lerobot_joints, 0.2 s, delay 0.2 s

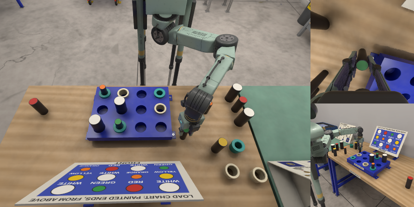R joints -53 104 86 87 -103 -95 -51, 777 80 75, 0 0 -100, 27 -96 0, 29. Torso joints 618. Base. Camera 1078 -81 770, -54 3 -84, 2 100 3
{"j1.pos": -53.0, "j2.pos": 103.6, "j3.pos": 85.8, "j4.pos": 87.0, "j5.pos": -103.3, "j6.pos": -94.8, "j7.pos": -50.6, "grip.pos": 24, "t1.pos": 617.7, "forward.pos": 0.0, "left.pos": 0.0, "turn_left.pos": 0.0}

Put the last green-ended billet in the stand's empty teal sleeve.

{"j1.pos": -54.0, "j2.pos": 107.4, "j3.pos": 82.1, "j4.pos": 88.4, "j5.pos": -107.3, "j6.pos": -98.0, "j7.pos": -52.2, "grip.pos": 15, "t1.pos": 618.4, "forward.pos": 0.0, "left.pos": 0.0, "turn_left.pos": 0.0}
